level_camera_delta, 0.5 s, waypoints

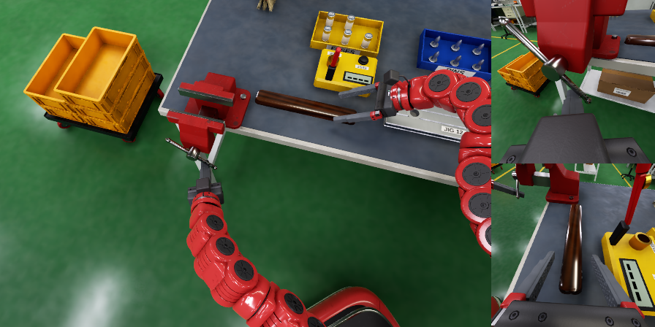R 223 708 458, -77 60 23, 28 0 96, 70. L -145 760 317, -14 47 87, 99 0 16, 0. Camera 749, -4 92 39, 100 5 0

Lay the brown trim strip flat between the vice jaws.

R495524502500499500500 L503501501500501500501
